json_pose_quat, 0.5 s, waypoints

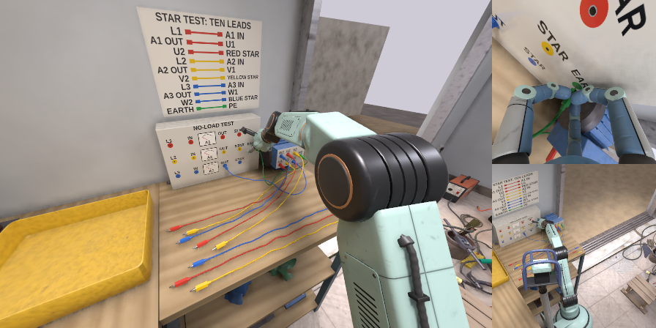R 720 -150 988, 77 -5 -63, 25 -89 37, 4, tips 0 -14 133, 2 2 128, -11 8 133. Base. Head -24 30. Camera 100 173 1307, 79 -35 -51, -41 -91 0
{"arm": {"position": [0.720, -0.150, 0.988], "rotation": [0.118, 0.881, 0.196, 0.413], "gripper": 0.004, "thumb": [0.000, -0.014, 0.133], "index": [0.002, 0.002, 0.128], "middle": [-0.011, 0.008, 0.133]}, "base": [0.000, 0.000, 0.000], "head": [-0.420, 0.532]}

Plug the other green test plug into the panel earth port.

{"arm": {"position": [0.725, -0.150, 0.989], "rotation": [0.127, 0.862, 0.192, 0.451], "gripper": 0.000, "thumb": [0.000, -0.002, 0.125], "index": [-0.002, -0.002, 0.126], "middle": [0.004, -0.003, 0.120]}, "head": [-0.419, 0.532]}
